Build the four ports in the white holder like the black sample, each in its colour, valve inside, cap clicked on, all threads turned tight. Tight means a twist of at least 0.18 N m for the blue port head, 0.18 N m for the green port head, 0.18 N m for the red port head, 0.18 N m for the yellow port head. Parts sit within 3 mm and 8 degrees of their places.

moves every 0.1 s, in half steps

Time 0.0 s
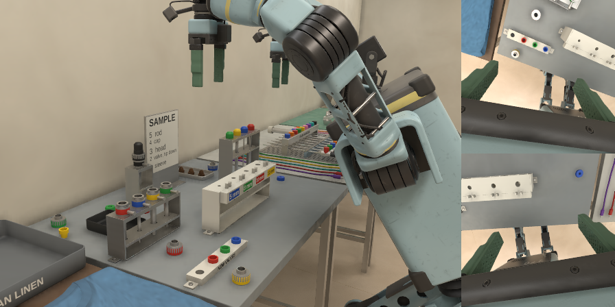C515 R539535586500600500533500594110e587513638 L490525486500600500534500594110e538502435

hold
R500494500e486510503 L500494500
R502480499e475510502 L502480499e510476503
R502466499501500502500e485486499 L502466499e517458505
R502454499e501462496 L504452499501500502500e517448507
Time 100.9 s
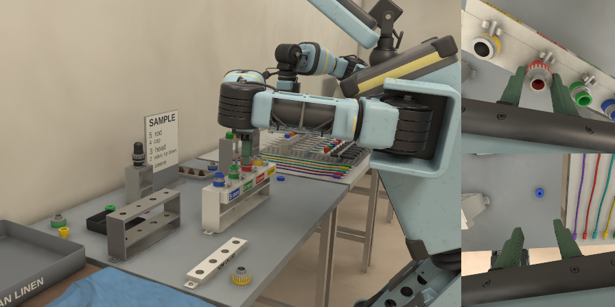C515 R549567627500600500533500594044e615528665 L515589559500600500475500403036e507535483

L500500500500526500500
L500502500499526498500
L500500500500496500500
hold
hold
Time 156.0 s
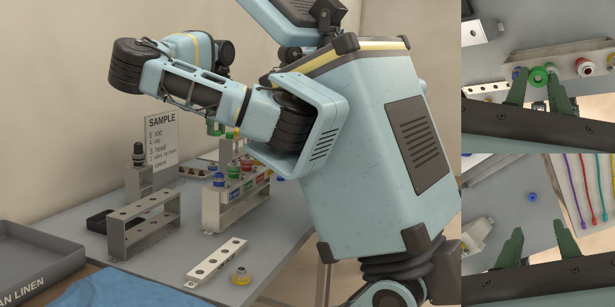C515 R551567634500600500565500576044e627528645 L495565542499600500577501564028e451515478

L580508492500484500500
L557528496500488500500
L530536498500492497500
L510532499
L500520500
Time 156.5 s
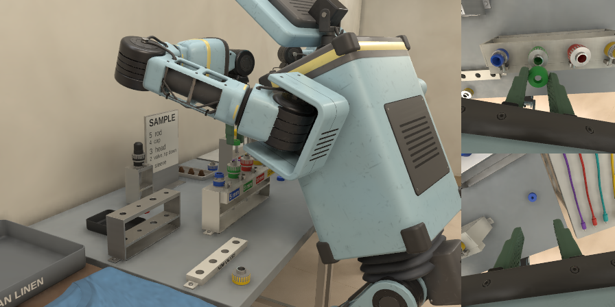C515 R551567634500600500565500576044e627528645 L506571541500600500572500570028e453514485

hold
hold
hold
L498508501
L498520501
L500536500
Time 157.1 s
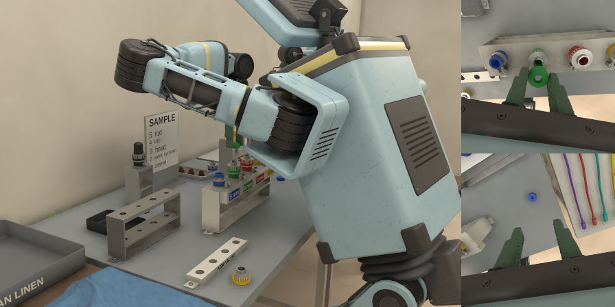C515 R551567634500600500565500576044e627528645 L505574542500600500572500570028e453516486

L500546500
L500544500
L500534500
L500524500
L500516500
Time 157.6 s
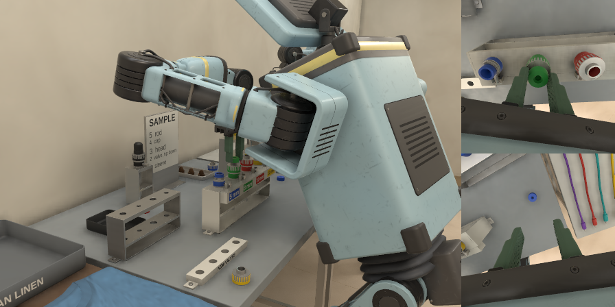C515 R551567634500600500565500576044e627528645 L505584542500600500572500570028e451522487

L500508500
hold
hold
L500500500498500501510
L500500500498500501508
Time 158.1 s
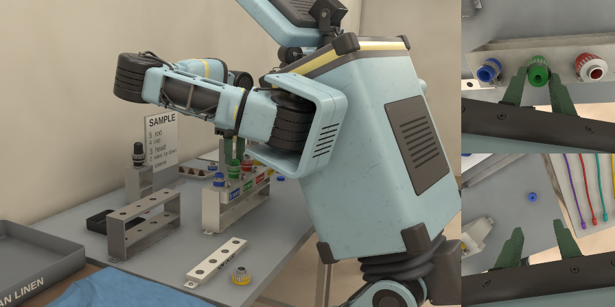C515 R551567634500600500565500576044e627528645 L505585542500600500572501570038e451522488

L500500500500500500500
hold
hold
L500490500e503486497
L500480500
